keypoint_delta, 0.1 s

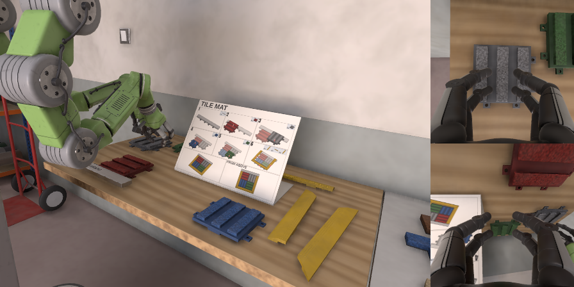R -191 322 1012, 18 84 51, -88 -10 47, 36, tips 19 -26 146, 18 25 146, -18 26 146, -18 -25 146. L -303 376 1288, 26 91 32, 81 -2 -58, 36, tips 19 26 147, 18 -26 146, -18 -26 146, -18 26 146. Base. Camera 1227, 2 31 95, 100 -6 0

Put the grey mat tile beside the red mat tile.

R500500500505501499497500503i500500500m500500500r500500500 L512498514486511477479510482t500499500i500500500m500500500r500500500 B500500500
